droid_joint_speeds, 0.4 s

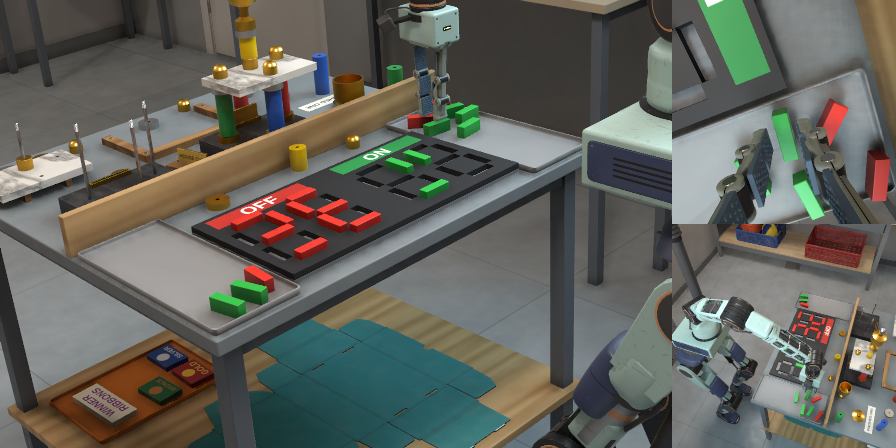R joints 25 52 25 85 -26 49 -74, 593 -82 58, 0 0 -100, 99 -12 0, 26. Torso joints 373. Base. Camera -705 1305 750, 68 -59 -43, -68 -72 -8

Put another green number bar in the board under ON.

[-0.02, 0.07, -0.03, -0.01, -0.02, -0.06, 0.01, 0.81, 0.000, 0.000, 0.000, 0.000]
